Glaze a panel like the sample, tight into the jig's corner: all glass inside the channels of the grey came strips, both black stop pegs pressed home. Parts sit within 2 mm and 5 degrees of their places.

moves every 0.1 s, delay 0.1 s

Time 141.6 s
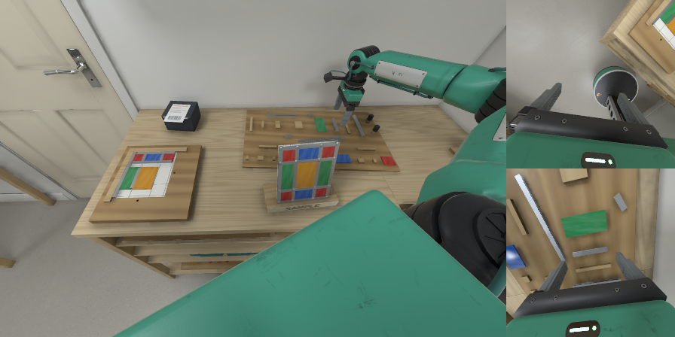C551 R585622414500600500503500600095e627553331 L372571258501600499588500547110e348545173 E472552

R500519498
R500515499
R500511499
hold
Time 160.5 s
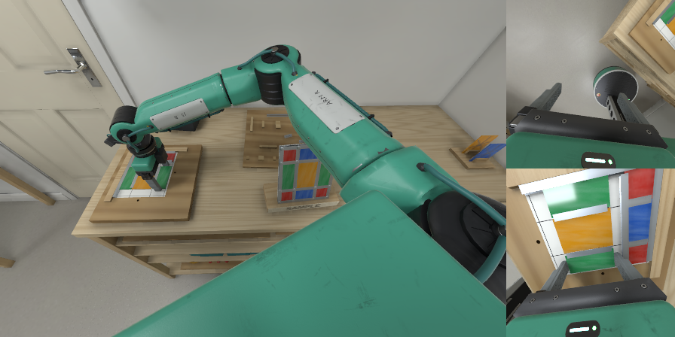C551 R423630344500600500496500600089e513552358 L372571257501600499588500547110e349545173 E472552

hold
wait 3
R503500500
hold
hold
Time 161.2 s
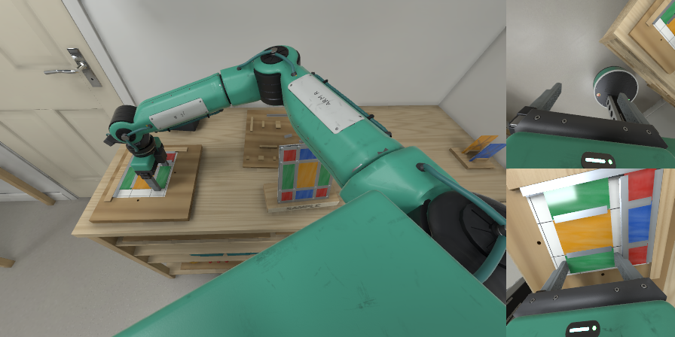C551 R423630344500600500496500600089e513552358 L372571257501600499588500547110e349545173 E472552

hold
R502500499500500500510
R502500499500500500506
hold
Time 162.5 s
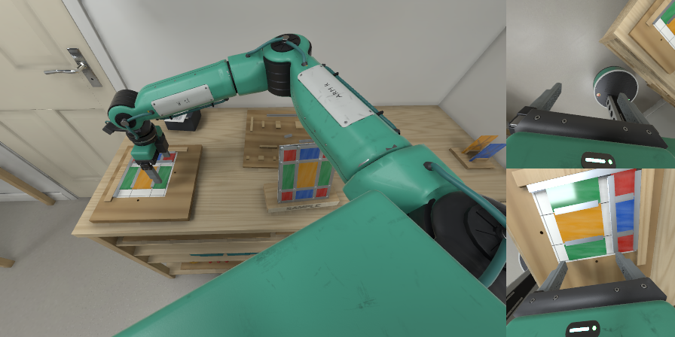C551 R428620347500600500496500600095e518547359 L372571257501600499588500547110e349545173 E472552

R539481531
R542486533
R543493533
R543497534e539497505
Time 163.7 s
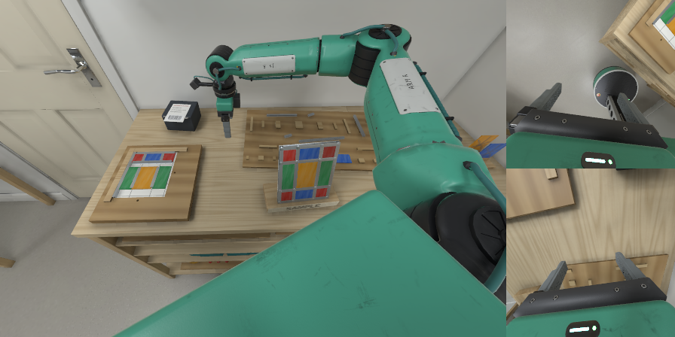C552 R481613391500600499497501600095e569544363 L372571257501600499588500547110e348545173 E472552

R543498534
R544500534
R544500534
R543500534
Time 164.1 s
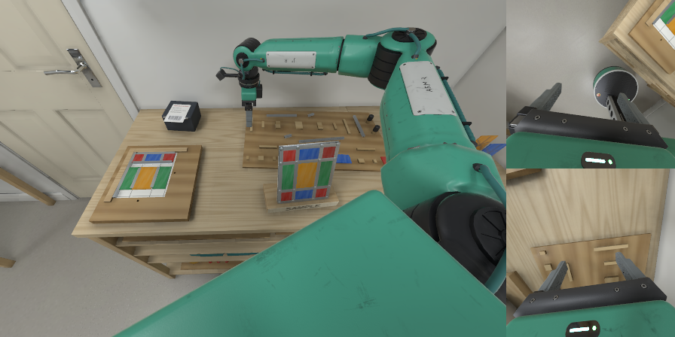C552 R496613404500600499497501600095e578545362 L372572257501600499588500547110e348546173 E472552

R543500534501501499500
R543502534
R542505532e507502498
R541509531
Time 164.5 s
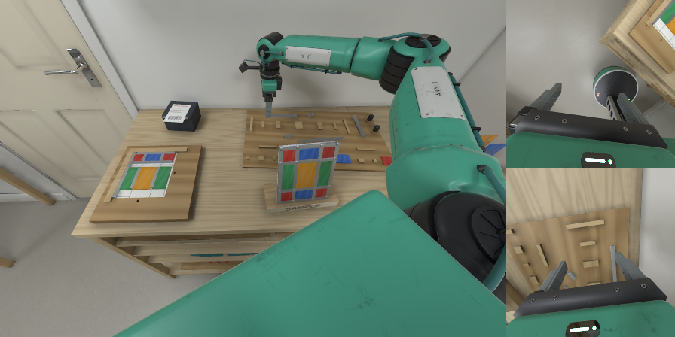C552 R514614419500600500498500600095e585547360 L372572257501600499588500547110e348545173 E472552

R534511527
R528511521
R519508514
R512504508
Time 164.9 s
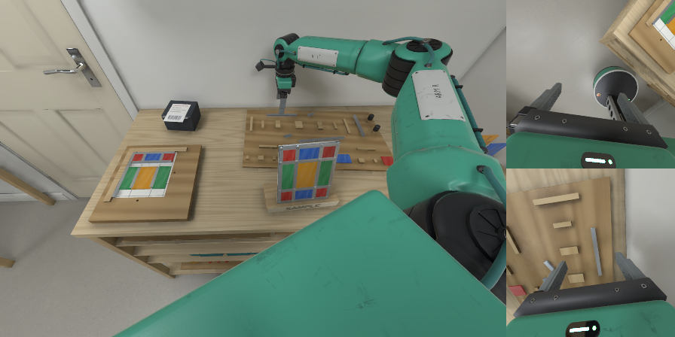C552 R527619430500600500498500600095e587549359 L372571257501600499588500547110e348545173 E472552

R506501503
hold
hold
R500500499
hold
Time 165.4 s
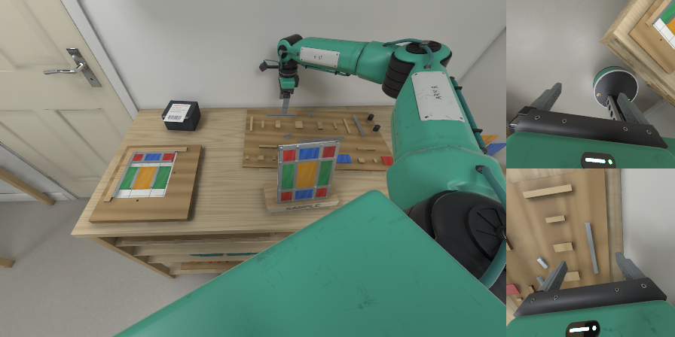C552 R529619431500600500498500600095e587550359 L372571257501600499588500547110e348545173 E472552

hold
R499499499
hold
hold
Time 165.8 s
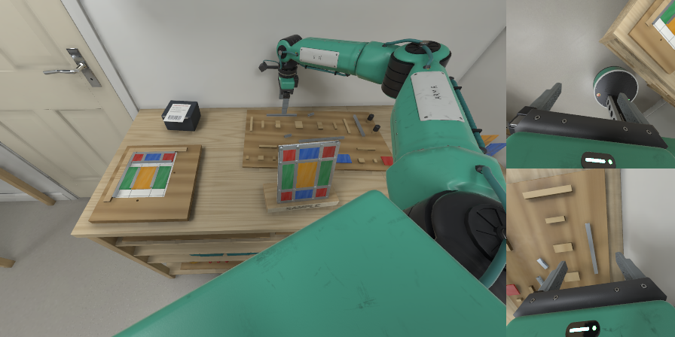C552 R528619431500600500498500600095e587550359 L372571257501600499588500547110e348545173 E472552

hold
R500499500500500500460
R500499500500500500460
R500499499500500500460
R501499499500500500460
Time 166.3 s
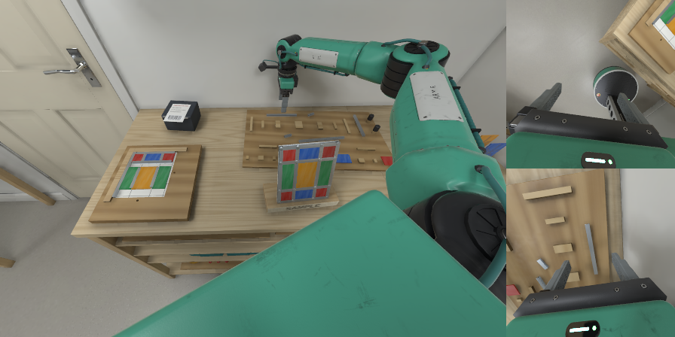C552 R528619431500600500498500600070e587550359 L372571257501600499588500547110e348545173 E472552

R501499499500500500467
hold
hold
hold
R501505500
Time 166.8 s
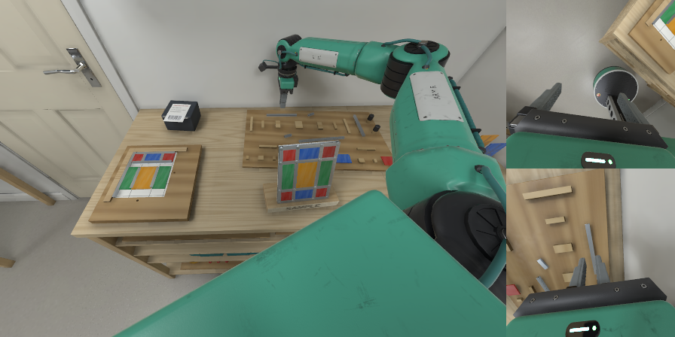C552 R528619431500600500498500600018e587550359 L372571257501600499588500547110e348545173 E472552

R503515501
R504523501
R503524501
R502521500
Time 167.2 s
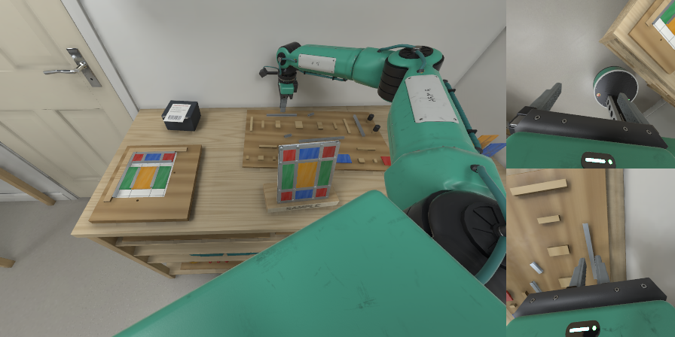C552 R529627432500600500498500600018e586552359 L372571257501600499588500547110e348545173 E472552

R500515500
R500510499
hold
hold
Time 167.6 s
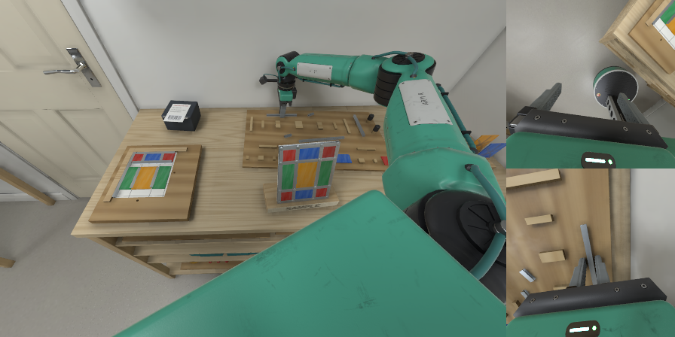C552 R529633432500600500498500600018e585556360 L372571257501600499588500547110e348545173 E472552

hold
hold
R500499499500501500482
hold
hold
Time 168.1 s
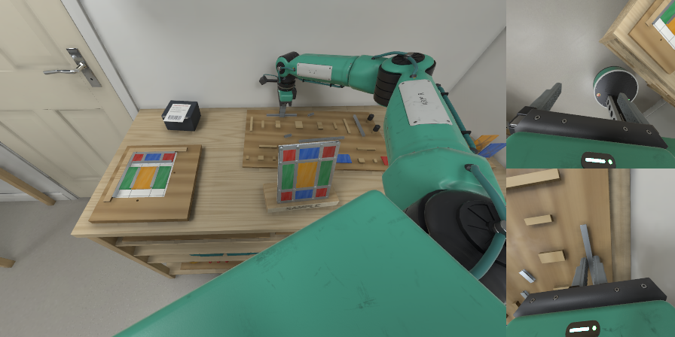C552 R529633432500600500499500600009e585556360 L372571257501600499588500547110e348545173 E472552

R501499499
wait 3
R500487499
R499475498
R495463495
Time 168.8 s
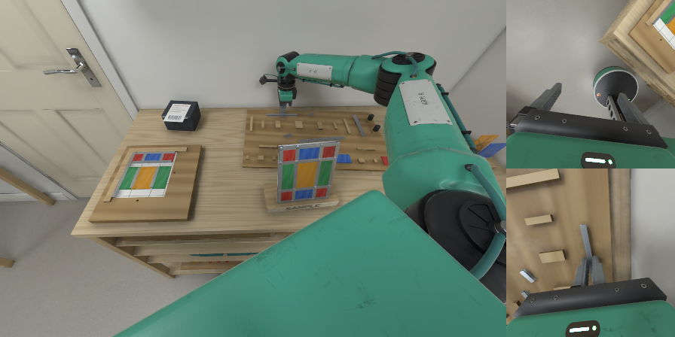C552 R529631432500600500499500600009e585555360 L372571257501600499588500547110e348545172 E472552

R489460489
R480463482e500483499
R473472475e497484500
R466484470500499501500
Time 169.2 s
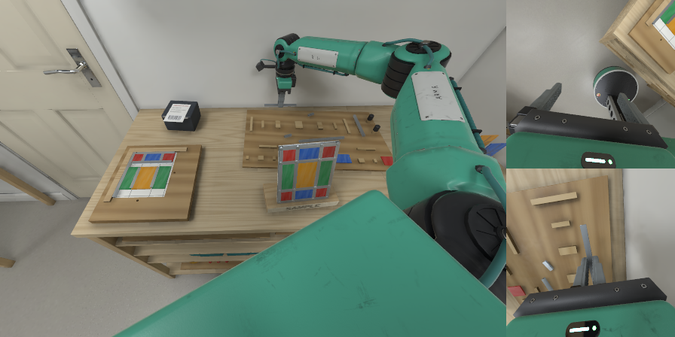C552 R523616427500600500499500600009e587548359 L372572257501600499588500547110e348546172 E472552

R462493466
R459497464
R457499462499500500500
R457499462
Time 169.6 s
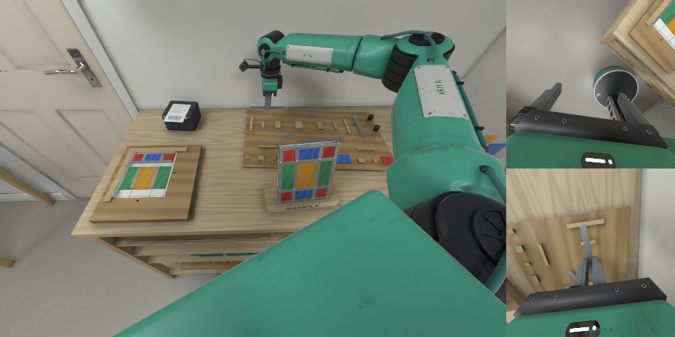C552 R509613415500600501498499600009e585546360 L372571257501600499588500547110e348545173 E472552

R458499462e478495506
R458499462e476494506
R458499462e474496506
R457499462e471498506
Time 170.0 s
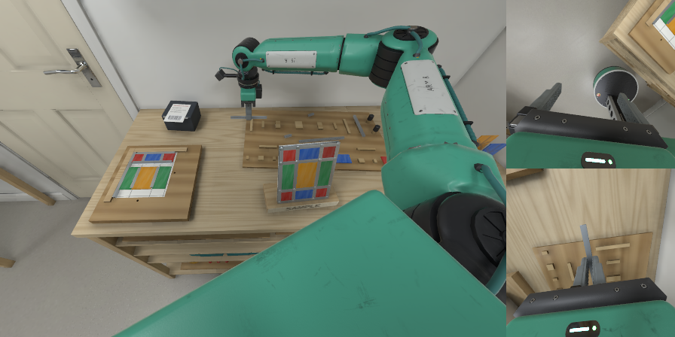C552 R492613399500600500498500600009e577544362 L372572257501600499588500547110e348545173 E472552

R458499462e468499506
R458499462e466498505
R458499462e464499504
R458499462e462500503
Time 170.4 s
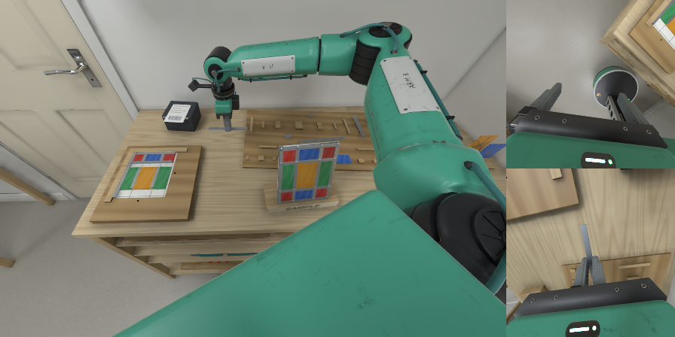C552 R474613383500600500498500600009e564543364 L372572257501600499588500547110e348546173 E472552

R458499462500499501500e461498501
R459499463
R459499463
R458498462
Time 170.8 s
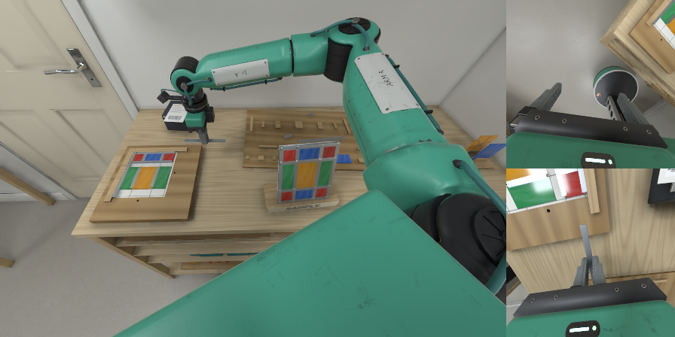C551 R456612367500600500497500600009e548542365 L372572257501600499588500547110e348545173 E472552

R458499462
R458499463
R459499463
R459499463e453499486
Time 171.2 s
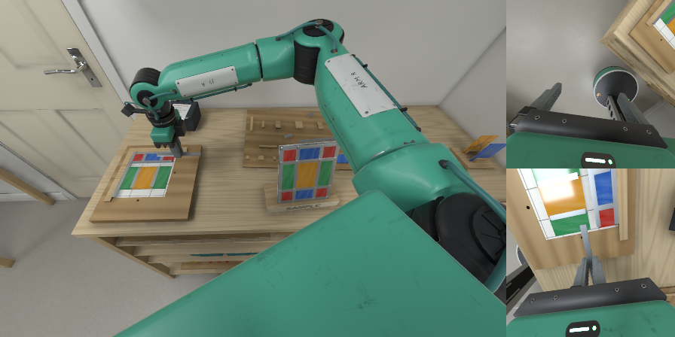C551 R438612351500600500497500600009e530542362 L372571257501600499588500547110e349545173 E472552

R459500463
R461506464
R465514467
R473521475
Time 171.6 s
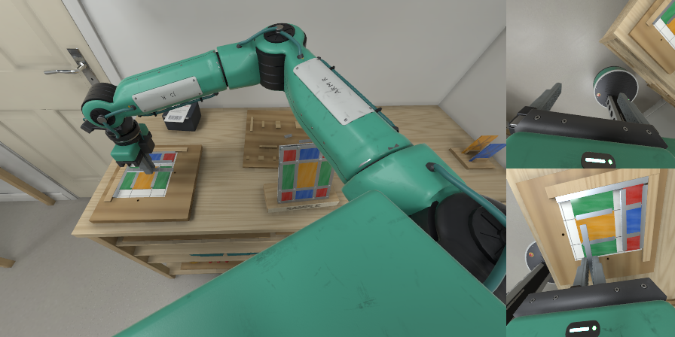C551 R421614336500600500497500600009e511543356 L372572257501600499588500547110e349545173 E472552

R482525483
R490521490
R496514494
R499506497
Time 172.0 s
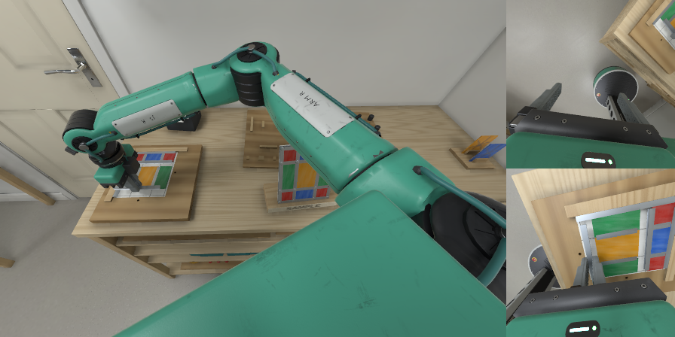C551 R411624328500600500497500600009e500549351 L372572258501600499588500547110e349545173 E472552

hold
hold
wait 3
R503498500
hold
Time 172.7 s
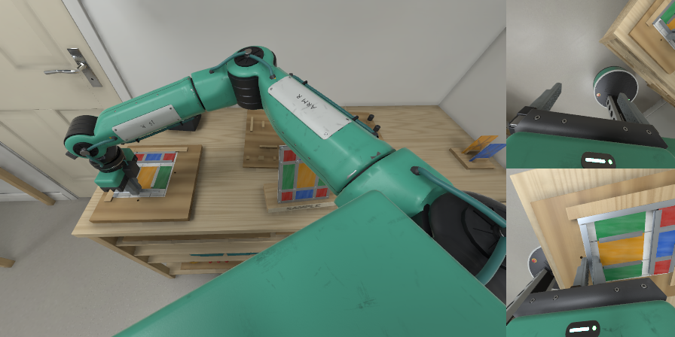C551 R411625327500600500497500600009e500550351 L372572258501600499588500547110e349545173 E472552

hold
hold
R501504500500499500500
R501508499
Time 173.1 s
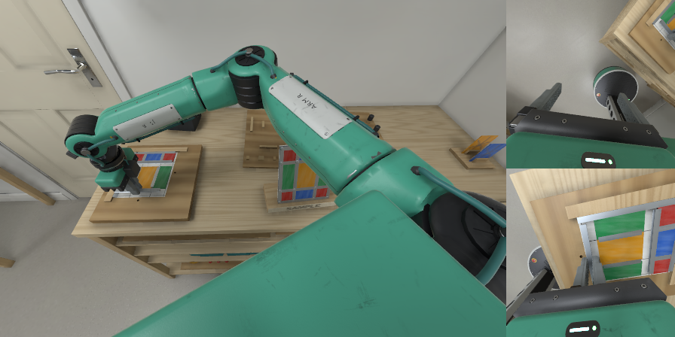C551 R411625327500600500497500600009e500550351 L372572258501600499588500547110e349545173 E472552

R501510499
R501508499
R502506500
R502505500
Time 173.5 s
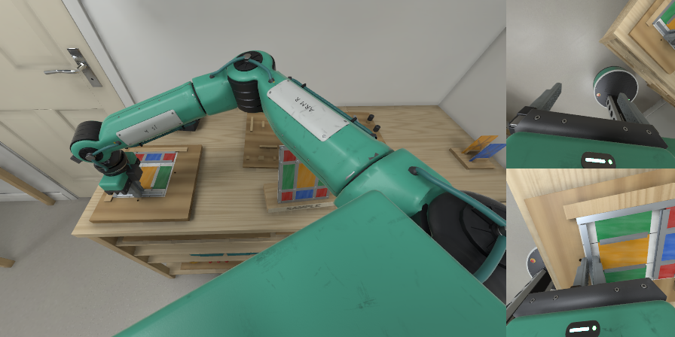C551 R411629327500600500496500600009e500552351 L372572258501600499588500547110e349545173 E472552

hold
hold
hold
R501500499500500500510
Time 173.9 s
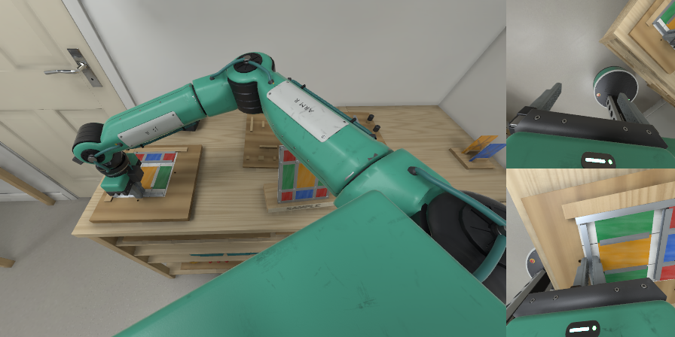C551 R411630328500600500496500600009e500553351 L372572258501600499588500547110e349545173 E472552

R501500499500500500505
hold
hold
R501496499
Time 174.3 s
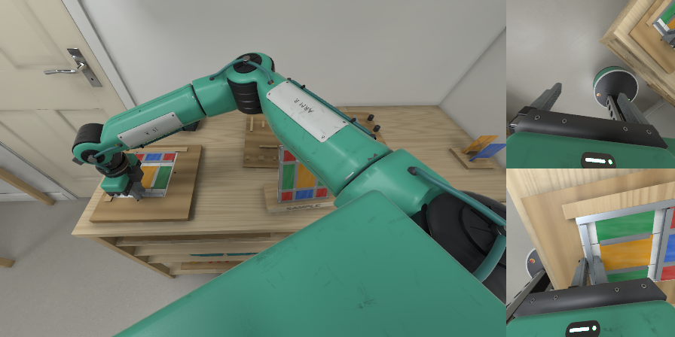C551 R411630327500600500496500600014e499553350 L372572258501600499588500547110e349545173 E472552

R501491498
R501489493
R502492485
R501498482
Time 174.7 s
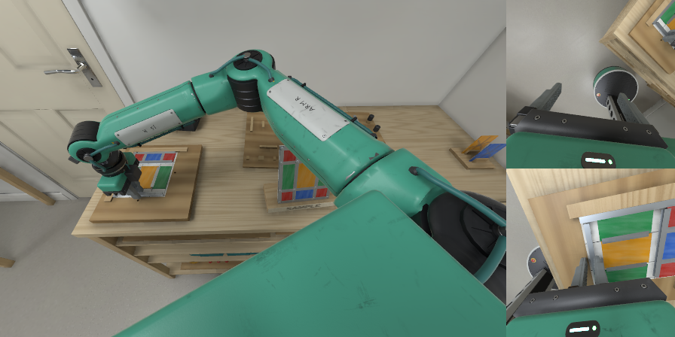C551 R411628325500600500496500600014e499551350 L372572257501600499588500547110e349545173 E472552

R501505487
R501507495
R501505503
R501502508
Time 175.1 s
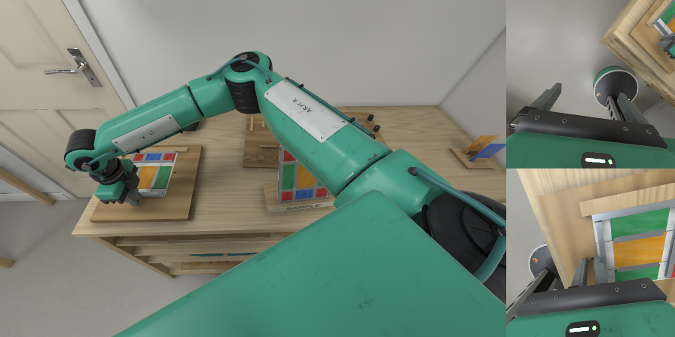C551 R411629321500600500496500600014e498552350 L372572258501600499588500547110e349545173 E472552

R502501511
R501500512
R501499513
R501499512
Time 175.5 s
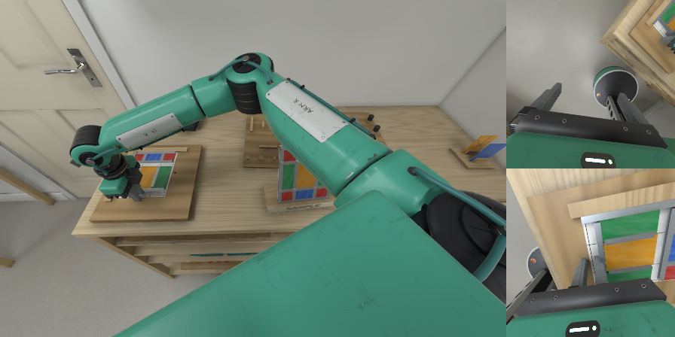C551 R411630326500600500496500600014e499553350 L372572258501600499588500547110e349545173 E472552

R501499511
R501499509
R501499507
R501499505
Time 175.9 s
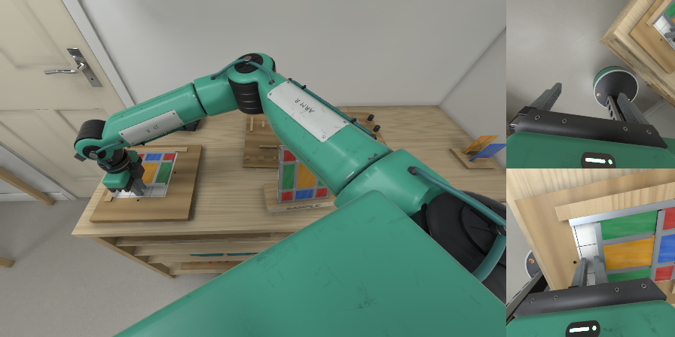C551 R411630330500600500496500600014e500553351 L372572258501600499588500547110e349545173 E472552

hold
R502498499
R502497495
R501493494
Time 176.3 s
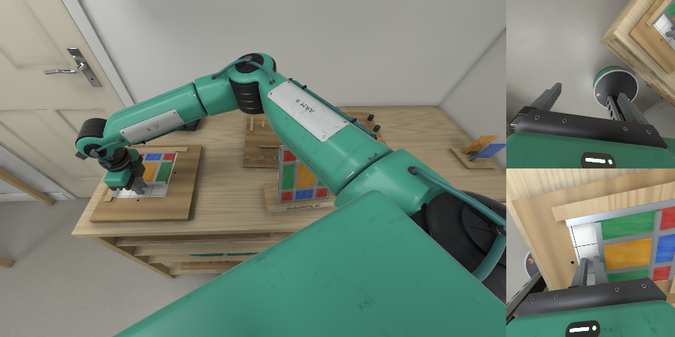C551 R411630331500600500496500600014e500553351 L372572257501600499588500547110e349545173 E472552

R501488496
R501487498
R501489499
R501493499
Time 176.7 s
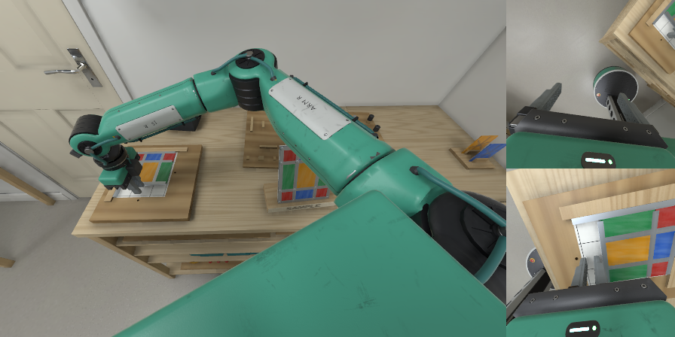C551 R411626330500600500496500600014e500551351 L372572257501600499588500547110e349545173 E472552

hold
hold
hold
R511492504500500500536
R522484508
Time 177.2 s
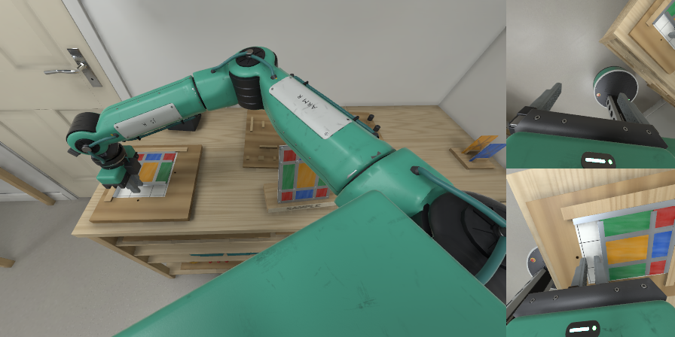C551 R411625330500600500496500600014e500550351 L372572258501600499588500547110e349545173 E472552

R534475514
R543473517500501501500e540479517
R549477520
R553485521
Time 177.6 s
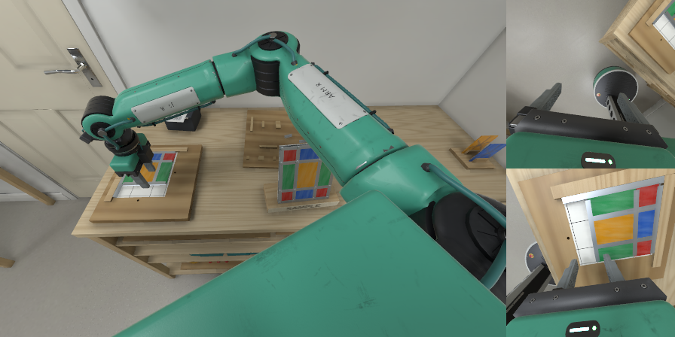C551 R423617335500600500497500600050e513544357 L372572258501600499588500547110e349545173 E472552

R554493521
R555498522
R556500522499501499500
R556500522
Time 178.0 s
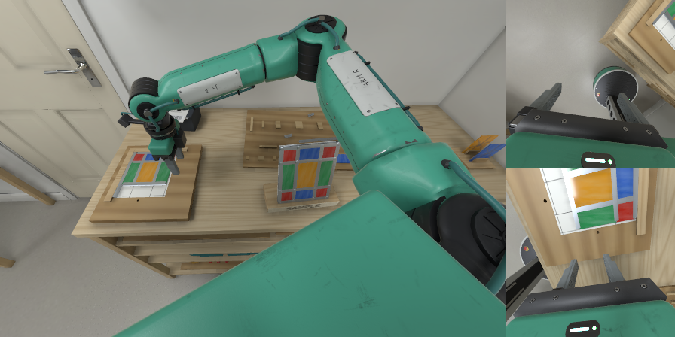C551 R445613344499600500497500600050e536540363 L372572257501600499588500547110e349545173 E472552

R555499522e555499502
R554499522e552497498
R555499522
R556500521500501499500
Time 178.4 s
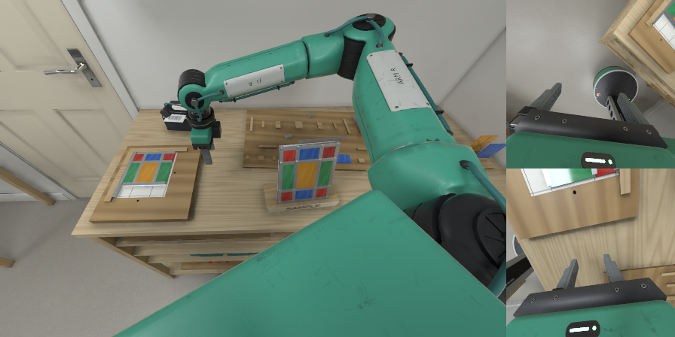C551 R467613354499600500498500600050e559540364 L372571257501600499588500547110e348545173 E472552

R555499521
R556499519
R557499517e553504483
R557500516500501500500e551504480
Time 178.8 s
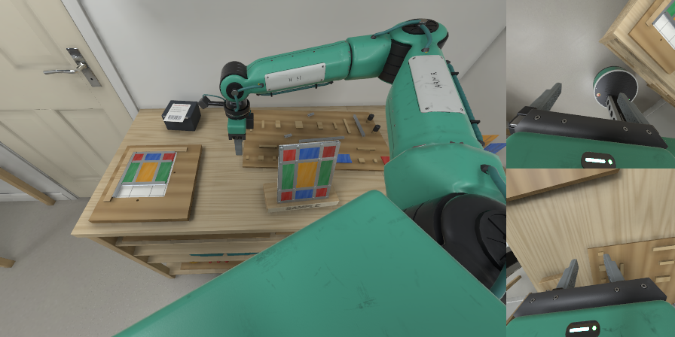C551 R490612363500600499499501600050e583542360 L372571257501600499588500547110e348545173 E472552

R557500512e552505476
R558500508e550508473
R558500502e548509470
R558501498501501499500
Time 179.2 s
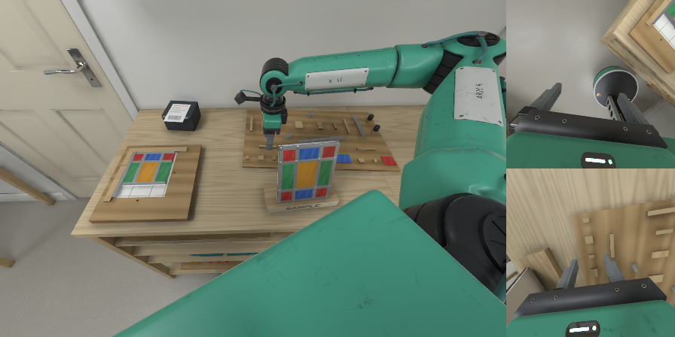C551 R514613368499600499500501600050e605544350 L372571257501600499588500547110e348545173 E472552

R558506495
R556510494
R549513495
R539513496
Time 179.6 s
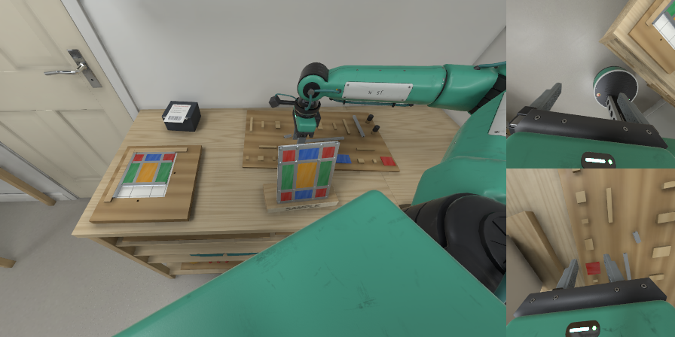C551 R537616367499600500500500600050e625550334 L372572258501600499588500547110e348546173 E472552

R527510497
R516506498500501500500
R508503499
hold
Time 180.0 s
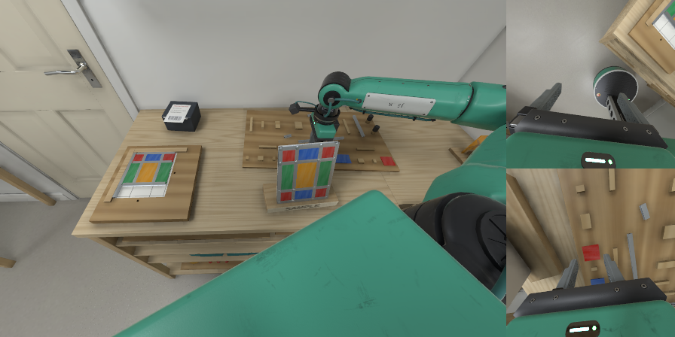C551 R550620366499600500501500600050e633554324 L371572258501600499588500547110e348545173 E472552

hold
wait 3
R499499499
hold
hold
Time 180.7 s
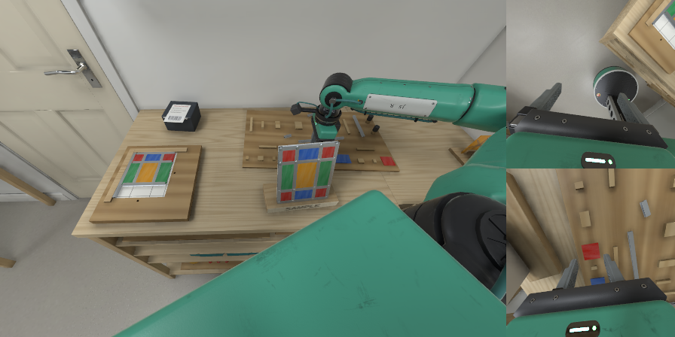C551 R550621366499600500501500600050e633554324 L372572258501600499588500547110e348545173 E472552

hold
R501509500
R501518500500501499500
R501522500
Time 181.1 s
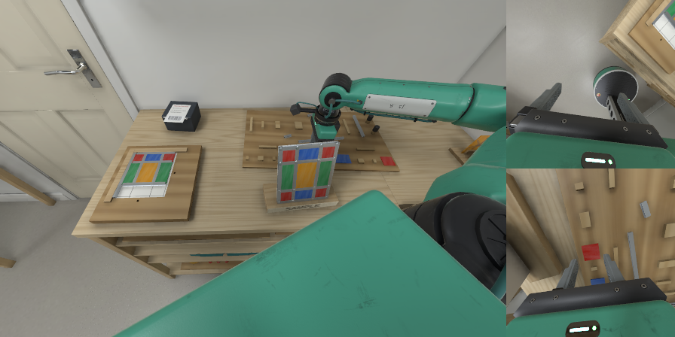C551 R550622367499600500501500600050e633554324 L372572258501600499588500547110e348545173 E472552

R500519500
R500515499
R501511499
R500506499
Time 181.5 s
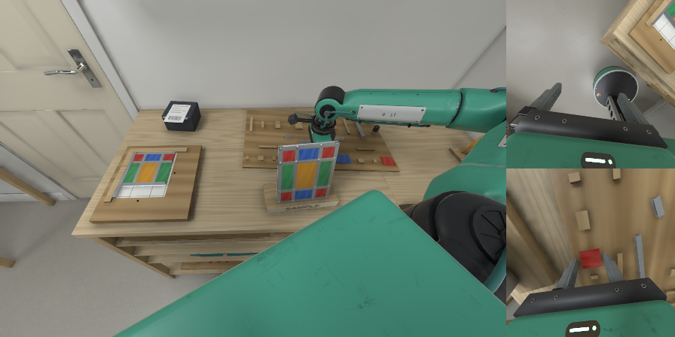C551 R550630367500600500502500600050e632555326 L372572258501600499588500547110e348545173 E472552

R500502499
hold
hold
R501499499500500500482
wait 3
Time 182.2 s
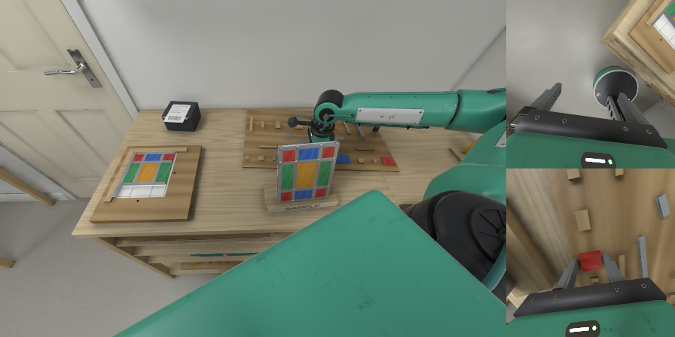C551 R550632367500600500502500600050e632555326 L372572258501600499588500547110e348545173 E472552

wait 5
R500499499500500500490
hold
hold
hold
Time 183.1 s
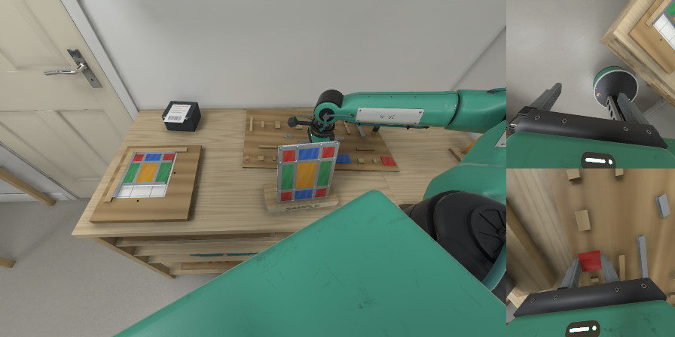C551 R550632367500600500502500600039e632555326 L372572258501600499588500547110e348545173 E472552

hold
R500489500
R499478500
R492473499
R483473498
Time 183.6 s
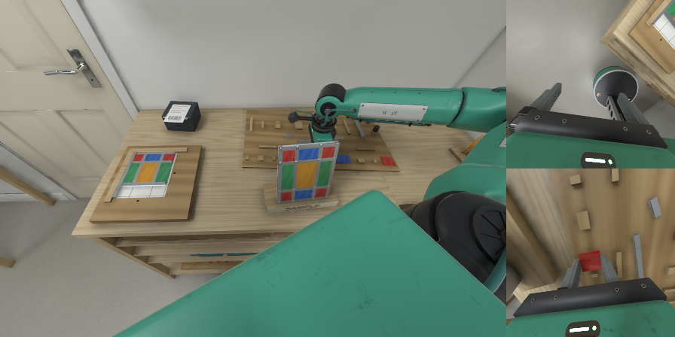C551 R550627367500600500502500600039e632555326 L372572258501600499588500547110e348545173 E472552

R470473498e483489521
R460473498e475483529
R453479497500499500500
R448486496
